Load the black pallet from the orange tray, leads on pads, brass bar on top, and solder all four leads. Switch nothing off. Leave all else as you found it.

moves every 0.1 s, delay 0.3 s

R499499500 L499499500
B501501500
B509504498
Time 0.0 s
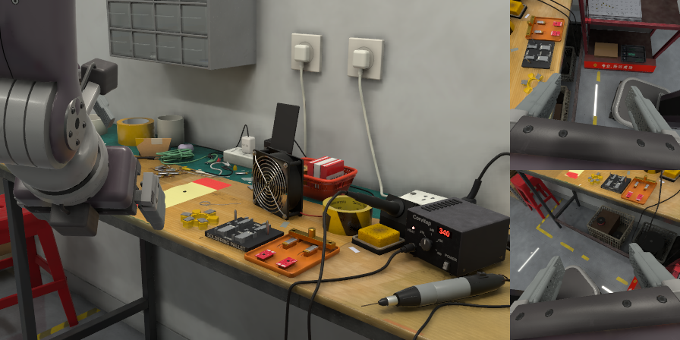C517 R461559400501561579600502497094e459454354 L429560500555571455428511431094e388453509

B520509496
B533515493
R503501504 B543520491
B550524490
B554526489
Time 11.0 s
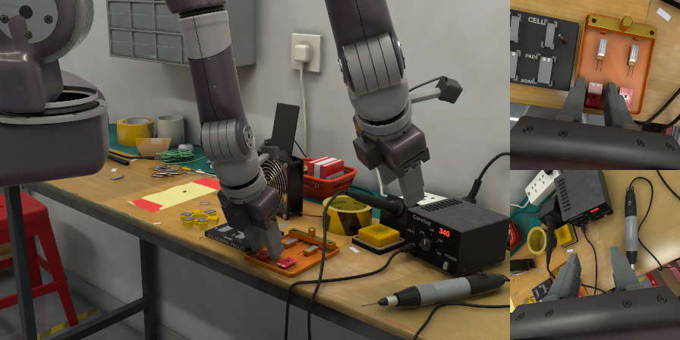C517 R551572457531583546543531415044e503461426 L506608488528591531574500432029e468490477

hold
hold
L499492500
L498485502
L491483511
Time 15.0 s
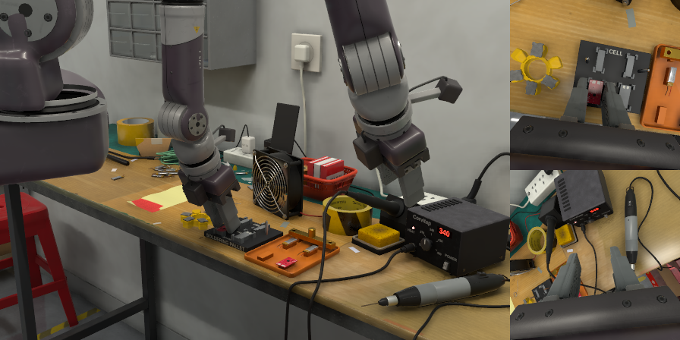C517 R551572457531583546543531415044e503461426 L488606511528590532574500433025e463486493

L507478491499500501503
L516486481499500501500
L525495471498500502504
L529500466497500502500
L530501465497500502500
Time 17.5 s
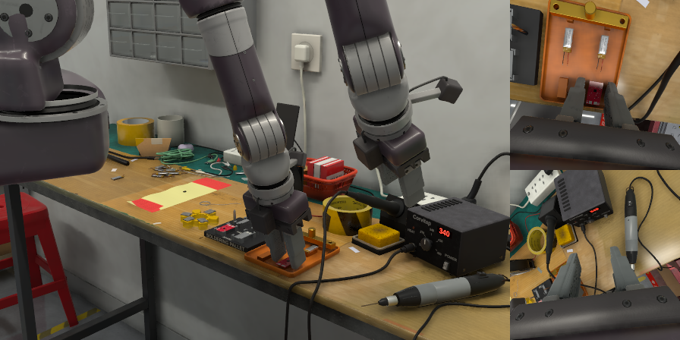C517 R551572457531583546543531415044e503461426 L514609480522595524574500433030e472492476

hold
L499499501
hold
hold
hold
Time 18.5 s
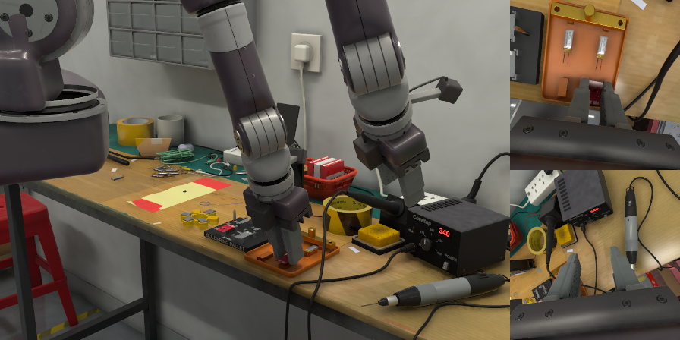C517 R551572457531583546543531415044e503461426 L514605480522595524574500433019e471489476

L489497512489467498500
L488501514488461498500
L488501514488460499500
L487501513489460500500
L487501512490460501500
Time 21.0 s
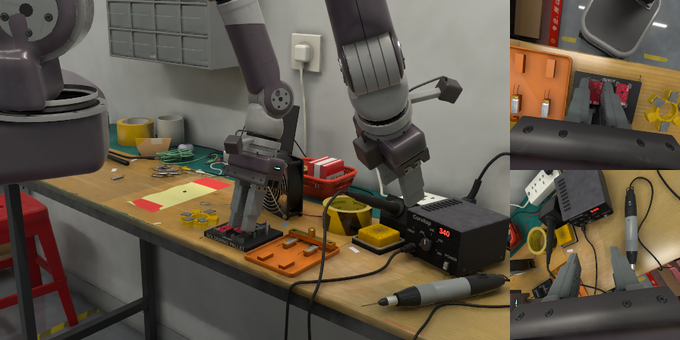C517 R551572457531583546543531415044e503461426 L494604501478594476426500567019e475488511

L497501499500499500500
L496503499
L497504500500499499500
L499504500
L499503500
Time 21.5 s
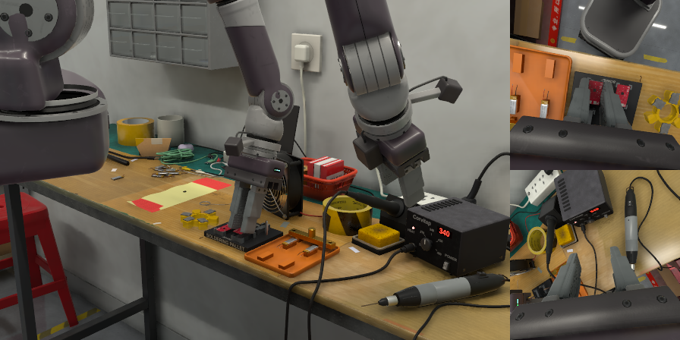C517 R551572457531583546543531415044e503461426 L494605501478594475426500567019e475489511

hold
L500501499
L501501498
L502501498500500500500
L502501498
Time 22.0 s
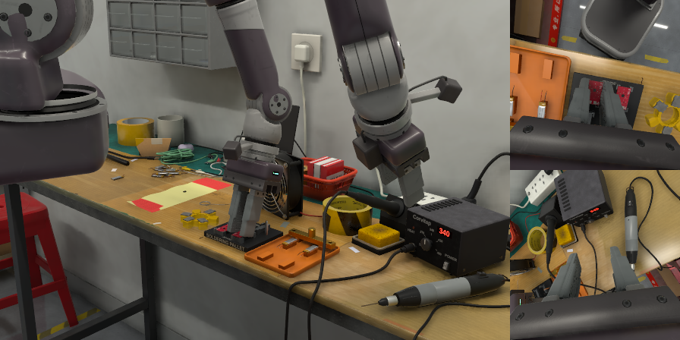C517 R551572457532583546543531415044e503461426 L494606501479595475425500566019e475490512

L503501499
L503501501
L503501502
L503500503
hold
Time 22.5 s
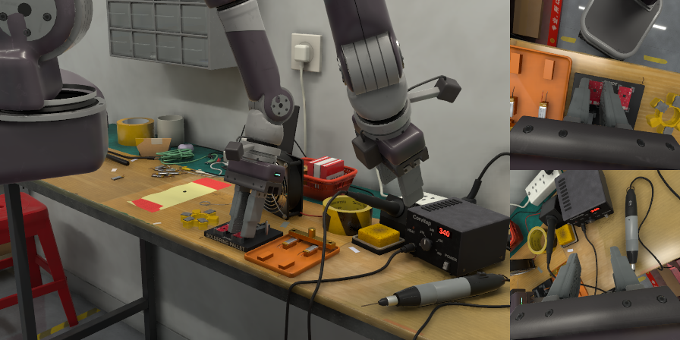C517 R551572457532583546543531415044e503461426 L494606501478594475425500566020e475491511

L501499502500500499506
hold
hold
hold
hold
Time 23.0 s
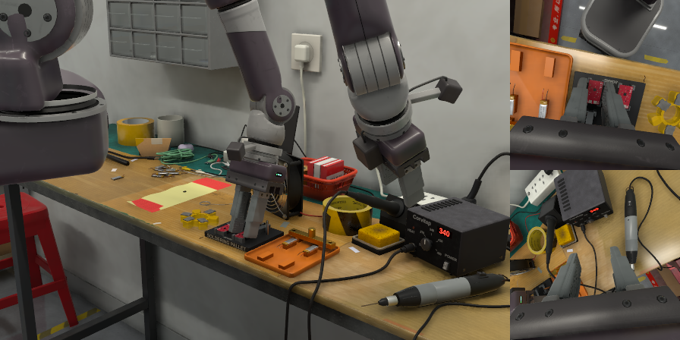C517 R551572457531583546543531415044e503461426 L495607501478594475425500566025e475491512

hold
hold
hold
L499492501
L499484501
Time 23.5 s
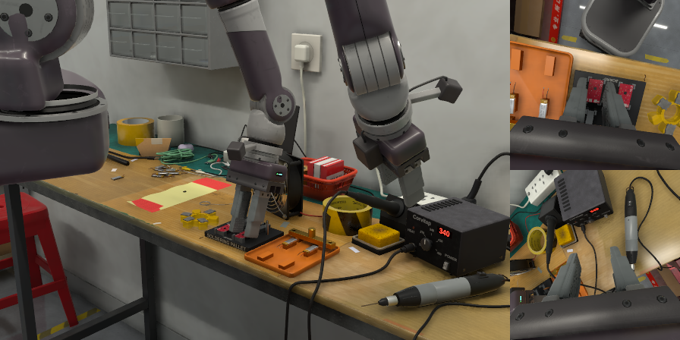C517 R551572457531583546543531415044e503461426 L495606502478594475425500566025e475491512

L500479500500504499500
L500479500500509497500
L501487501500520493500
L502496501500529490500
L504500501500535489500
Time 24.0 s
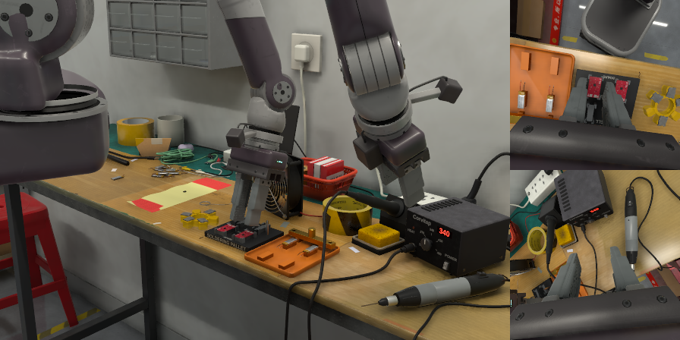C517 R551572457531583546543531415044e503461426 L495600502479595476428501569025e474486512

L504501501501537488500
L505501501502538488500
L505500501502538489500
L506500501504538491500
L507500501505538492500
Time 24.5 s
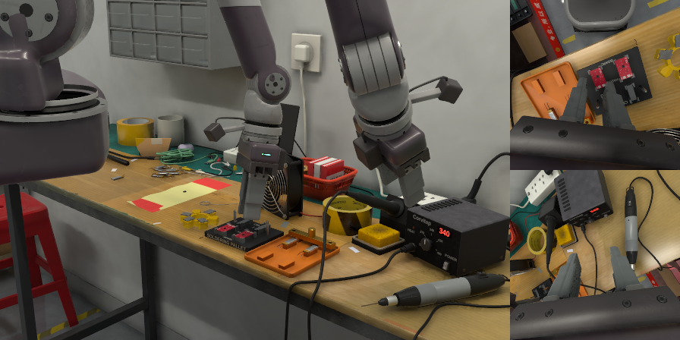C517 R551572457531583546543531415044e503461426 L498598502488599489488510599025e473480507

L508500501506539492500
L508499501506539493500
L508499501507538495500
L509499500509538496500
L510499499510539497500
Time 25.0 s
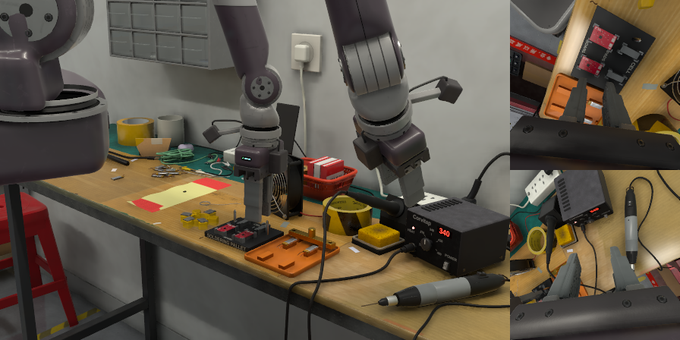C517 R551572457531583546543531415044e503461426 L502599503500600502559498581025e472479501

L510498499511538498500
L510498499511537498500
L510498499511537499500
L510498498512537501500
L510497496514537502497
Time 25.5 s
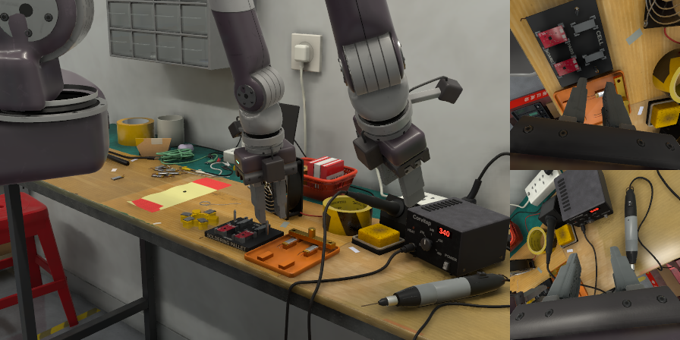C517 R551572457531583546543531415044e503461426 L508598502512598517597485520025e471480495

L510497496515537503500
L510498496515535503500
L508501497512529503500
L506504497509522502500
L502510498505512501500
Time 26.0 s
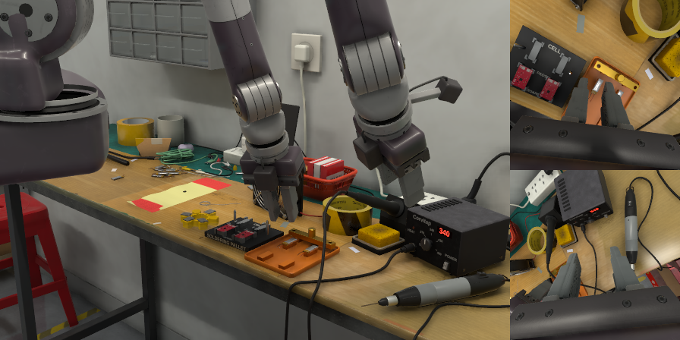C517 R551572457531583546543531415044e503461426 L514598500524593529586494450022e470482488

L500513500
L499509501
hold
hold
hold
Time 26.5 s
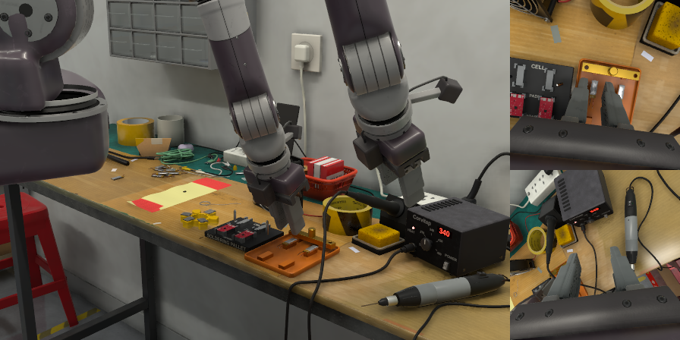C517 R551572457531583546543531415044e503461426 L516603499528591532574501433022e471488486

L501502502500499499494
L502505504500499499493
L502506505500499500500
L503506505
L502505504
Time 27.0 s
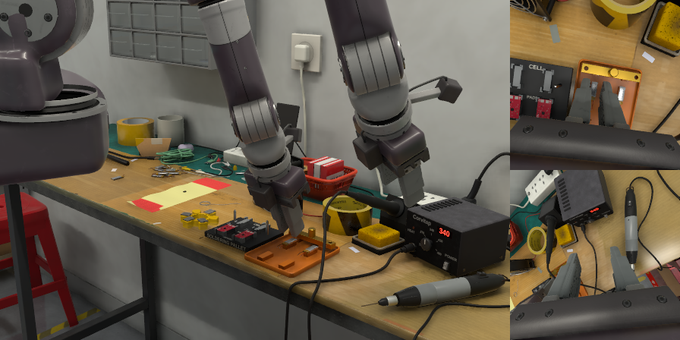C517 R551572457531583546543531415044e503461426 L517604500528590532575500433015e472489487

L501504503
L501502502
hold
hold
L498499501500500500494
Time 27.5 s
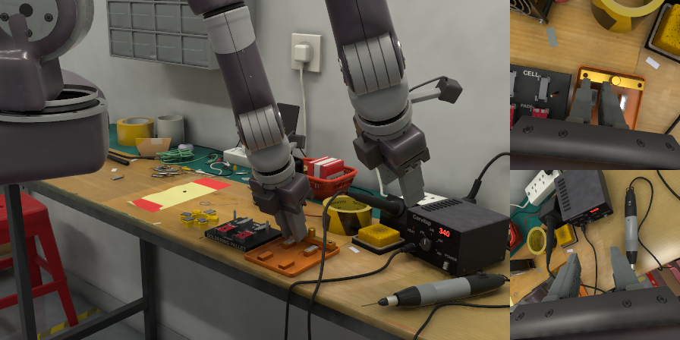C517 R551572457531583546543531415044e503461426 L519607502528591532575501434015e473492488

hold
hold
L499499500
hold
hold
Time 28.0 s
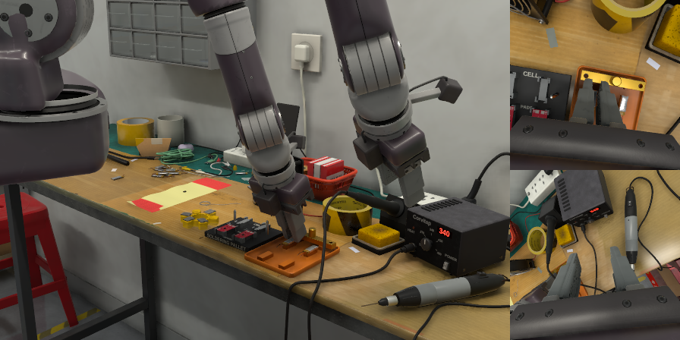C517 R551572457531583546543531415044e503461426 L518607502528591532575501434011e473492488

hold
L499492500
L498485501
L496479503
L492477507
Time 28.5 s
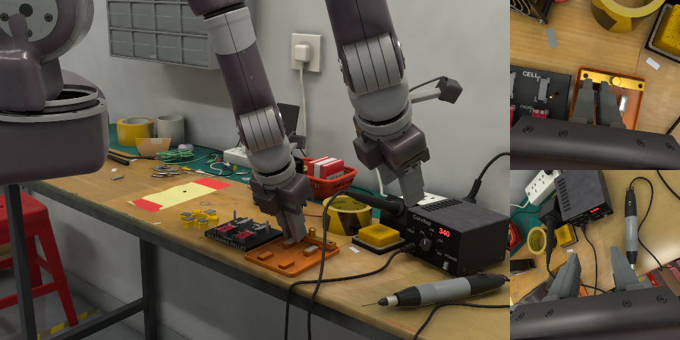C517 R551572457531583546543531415044e503461426 L518607502528591532575501434011e473492488

L482483517
L471493527
L466498532
L466500532
L470503528
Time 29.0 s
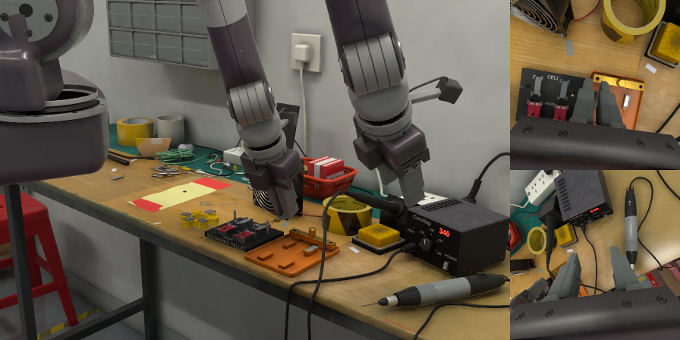C517 R551572457531583546543531415044e503461426 L511597509528591532575500434011e469481493

L476505522
L486508512
L494511504
L498507501
L499502500
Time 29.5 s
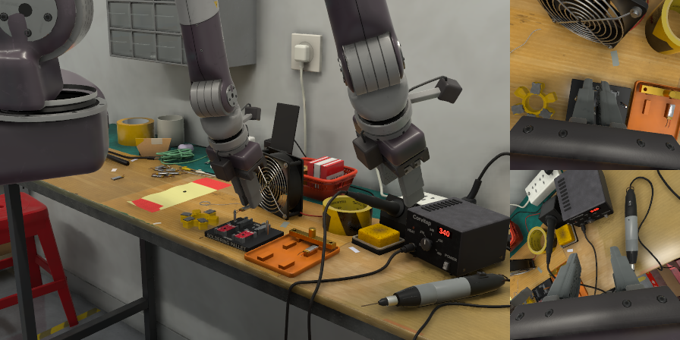C517 R551572457531583546543531415044e503461426 L498599521528591532575500434011e463480502

hold
hold
hold
L499503499
L499507498
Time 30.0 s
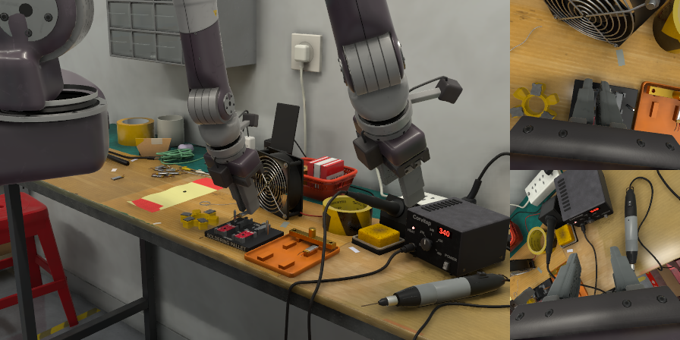C517 R551572457531583546543531415044e503461426 L498602522528591532575501434011e463483503

L499507499
L499505500
L499503500
hold
L498502501
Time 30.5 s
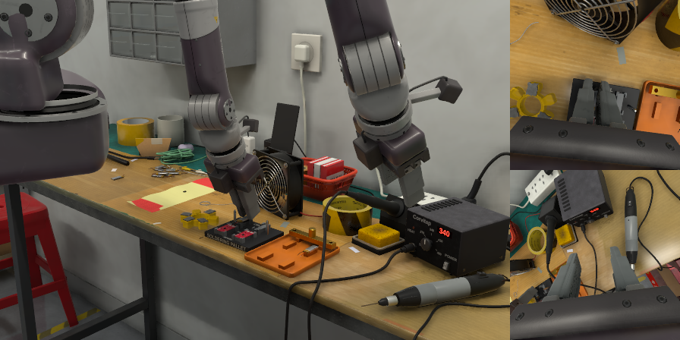C517 R551572457531583546543531415044e503461426 L498604521528590532575501434011e464486502

L497502502
L496502503
L495502504
L498500504
L499500504
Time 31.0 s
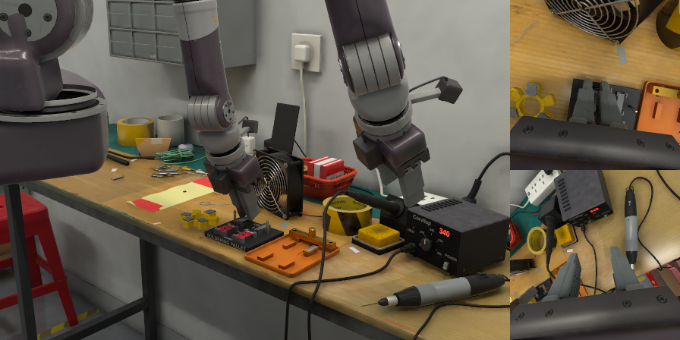C517 R551572457531583546543531415044e503461426 L498605521528590532575500434011e463486502

L501501504
L502501503500499500500
hold
L502500503500500500504
hold
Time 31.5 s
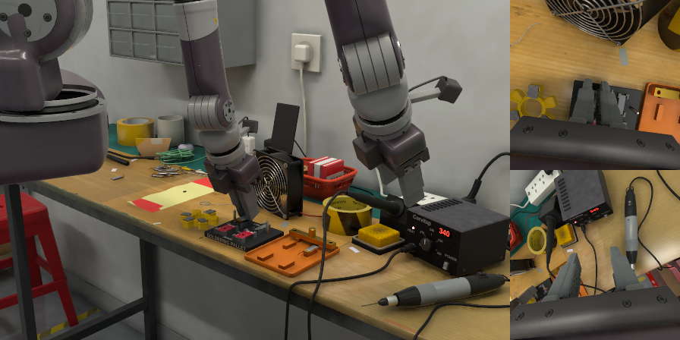C517 R551572457532583546543531415044e503461426 L498605522527591532575500434011e464486503

hold
L500500501501500499500
hold
hold
hold
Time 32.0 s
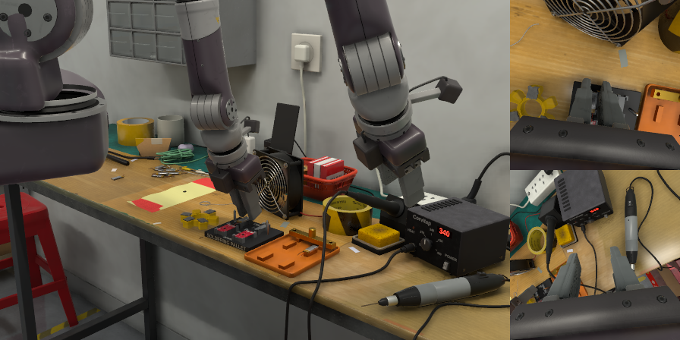C517 R551572457531583546543531415044e503461426 L498605523527591531575500434015e464486504

hold
L500492502
L502484500
L508481490
L517483478500500500503
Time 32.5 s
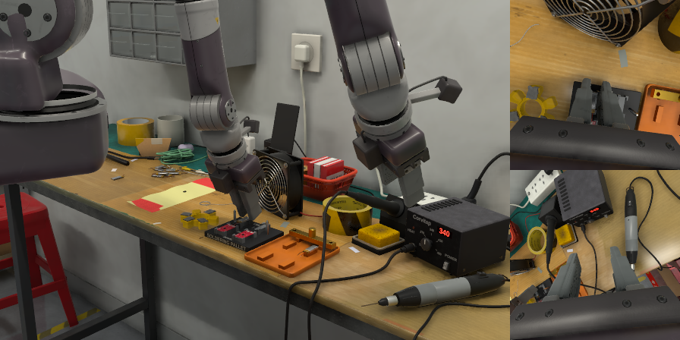C517 R551572457531583546543531415044e503461426 L499604523528591532575500434015e464485504

L525490469
L531497463500501500500
L533499460
L533500460500501499504
L531501461
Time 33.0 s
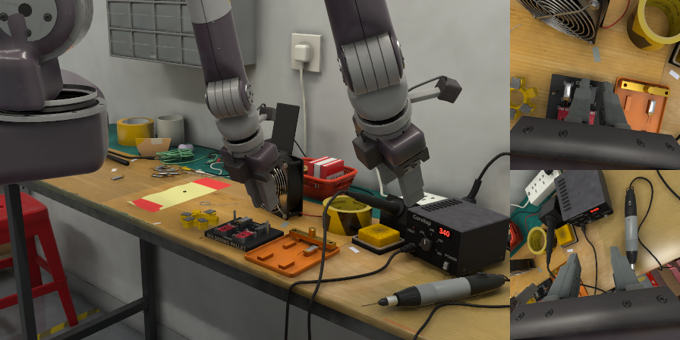C517 R551572457532583546543531415044e503461426 L508597512527591532575501434018e466480497

L527503466
L517509479
L506514492
L501510499
hold
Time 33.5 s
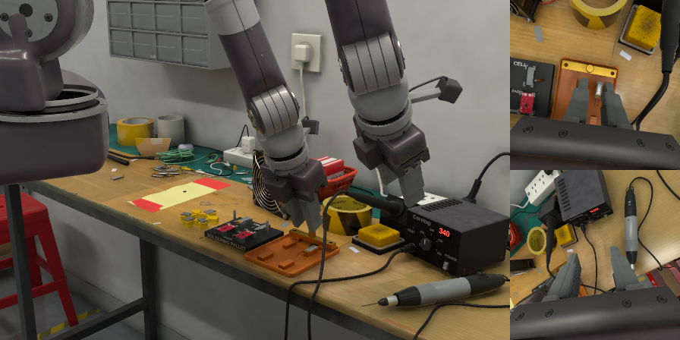C517 R551572457532583546543531415044e503461426 L524600492528591532574501433022e472489482

hold
hold
L500503503500500500495
L502506505500500500493
L502507505
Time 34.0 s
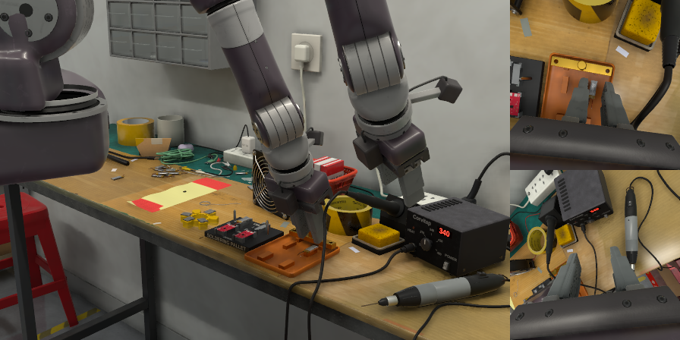C517 R551572457531583546543531415044e503461426 L525602491528591532574500433022e473492482

L502506505500499500500
L502505505
L502504504
L501503502
hold
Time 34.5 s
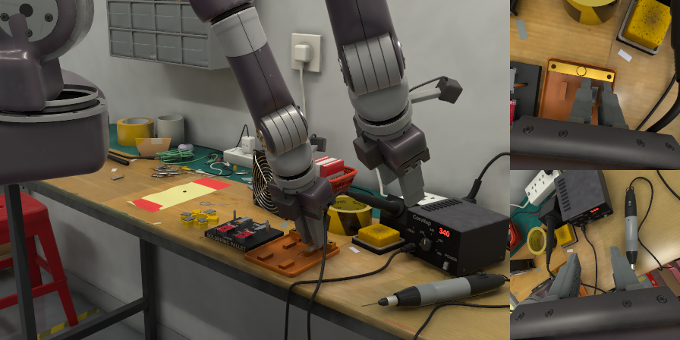C517 R551572457531583546543531415044e503461426 L527606494527591532575501434015e474496483

hold
L498499500500500500494
hold
hold
hold
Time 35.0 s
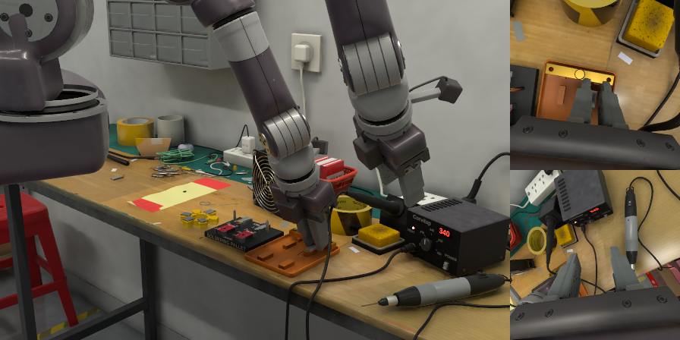C517 R551572457531583546543531415044e503461426 L527607494528591532575501434015e474497484

hold
hold
L499492501
L499485501
L496478503
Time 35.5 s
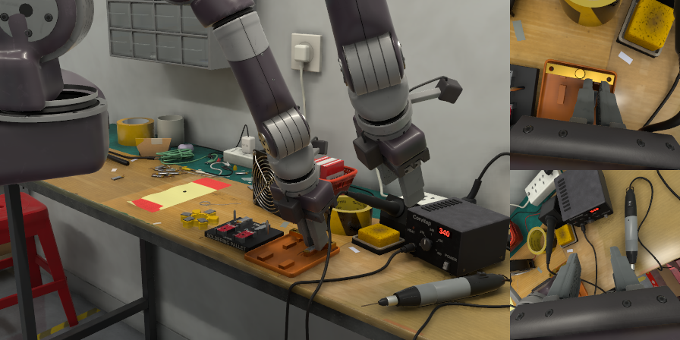C517 R551572457531583546543531415044e503461426 L527607494528591532575501434010e474497484

L491476507
L481484518
L471493528
L466498533
L466500533
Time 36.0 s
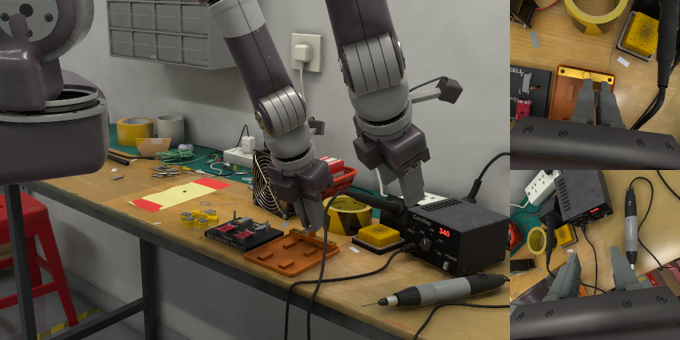C517 R551572457531583546543531415044e503461426 L523598498528591532575500434010e472486486

L469502529500499500500
L474504523
L485508513
L494511505
L498508501
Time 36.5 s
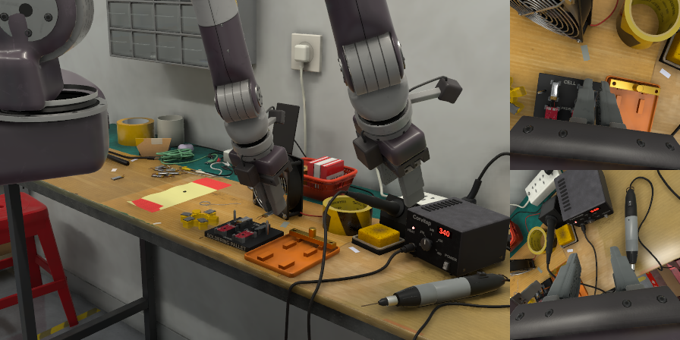C517 R551572457531583546543531415044e503461426 L507598513528591532575500434010e467481497

hold
hold
hold
L497502500
L497506500
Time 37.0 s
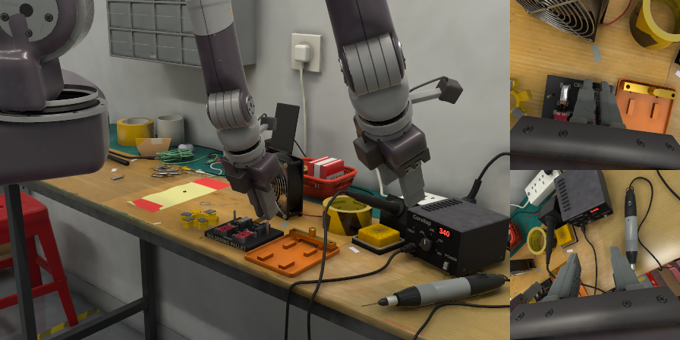C517 R551572457531583546543531415044e503461426 L506602515528591532575500434010e467484497

L498506501
L498504501
L498503500
L499502500
L500501499
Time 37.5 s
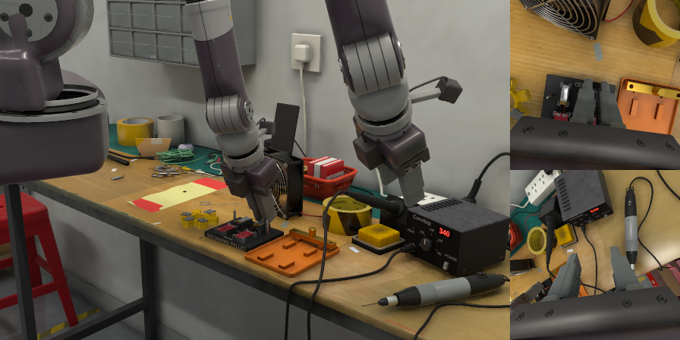C517 R551572457531583546543531415044e503461426 L506604515528591532575500434010e468486497

L502501498
L503501497
L503501498
L503500499
L503499501
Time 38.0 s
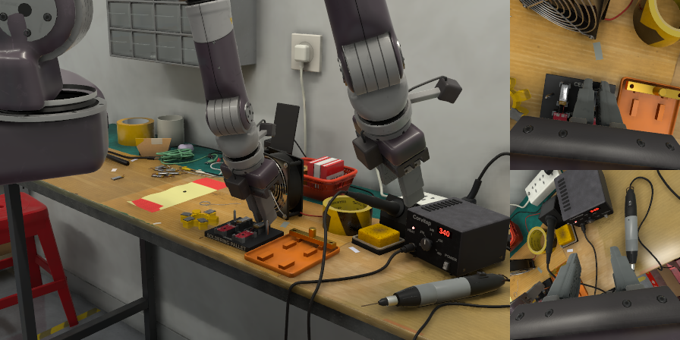C517 R551572457532583546543531415044e503461426 L506605514527591533575501434011e468487497

L503499503
L502499504
hold
L501499503500500499504
hold
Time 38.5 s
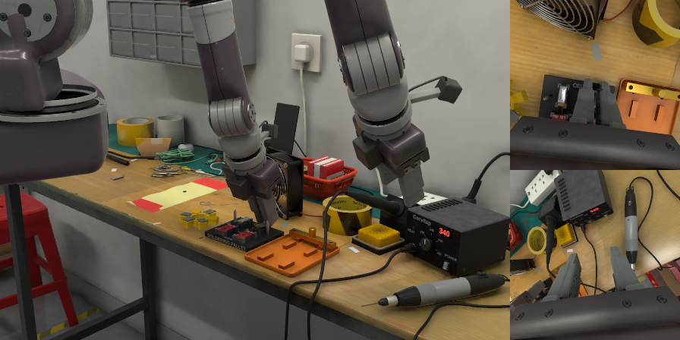C517 R551572457532583546543531415044e503461426 L507605515527591532575501434011e469487497

hold
hold
hold
hold
hold
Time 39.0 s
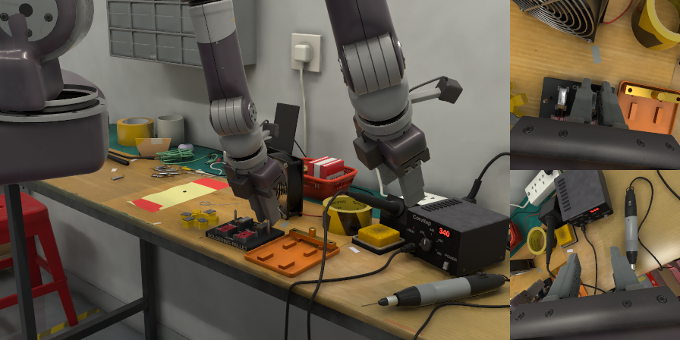C517 R551572457531583546543531415044e503461426 L507605515528591532575500434014e468487498

L499493501
L500487500
L505482496
L511481491500500500504
L520487483500501500500
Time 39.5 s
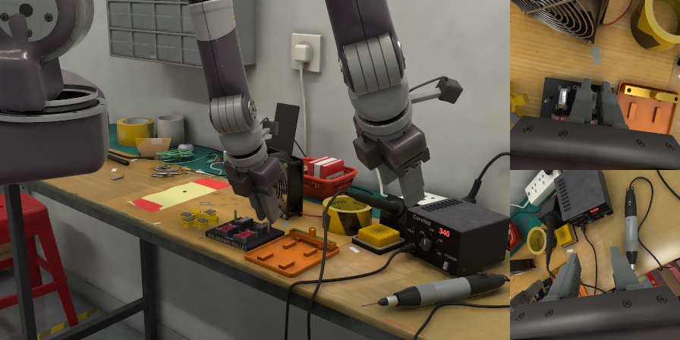C517 R551572457531583546543531415044e503461426 L507602515528591532575500434015e468485498

L529495477500501500503
L532500475500501500500
L530501476
L520502484
L509504492
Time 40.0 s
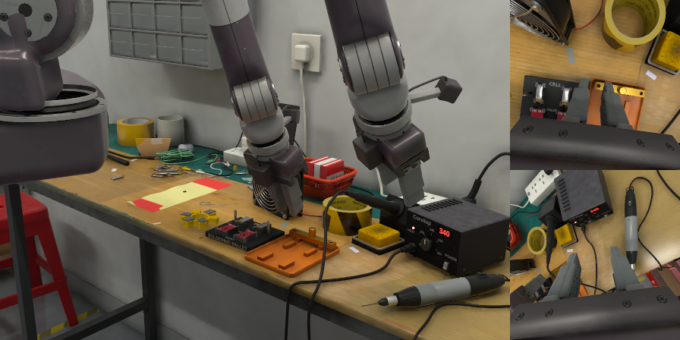C517 R551572457532583546543531415044e503461426 L520597506528591532574501433021e472484491

L502503498
hold
hold
R499499500 L499499500500501500500
hold
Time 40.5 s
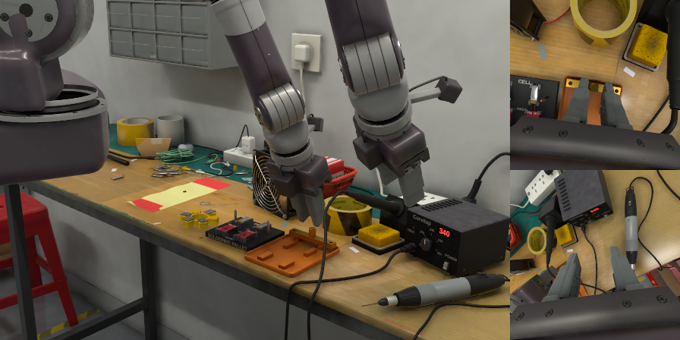C517 R551572457531583546543531415044e503461426 L526599501528591532574500433021e473488489

hold
hold
L500503502
L501507503
L501509504
